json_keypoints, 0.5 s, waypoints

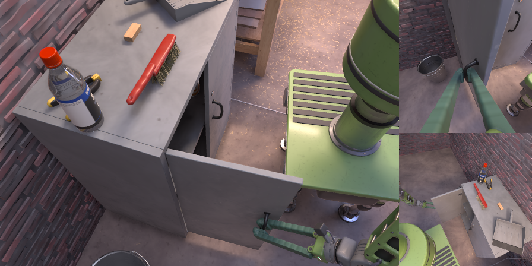R 484 -339 565, -26 -76 -60, -94 33 0, 9. Camera 756 -458 1550, -52 -13 -85, -18 98 -4
{"arm": {"points": [515.7, -247.8, 636.4, 497.9, -343.4, 564.6, 470.7, -333.9, 564.6]}}

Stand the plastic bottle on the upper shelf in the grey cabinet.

{"arm": {"points": [515.8, -246.3, 637.2, 506.3, -344.1, 564.6, 462.9, -329.3, 564.8]}}
